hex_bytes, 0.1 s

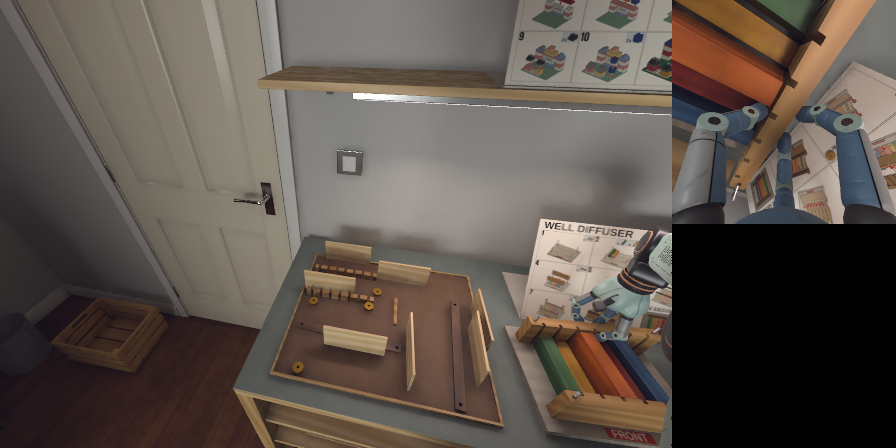R 647 613 388, -4 100 -2, 14 3 99, 35, tips 0 -30 147, 20 12 145, -20 12 145. Base. Camera 1573, 0 60 80, 100 0 0

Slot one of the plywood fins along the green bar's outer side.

8027FF7C8800800800B4B8008008008008008007F080A803800800800
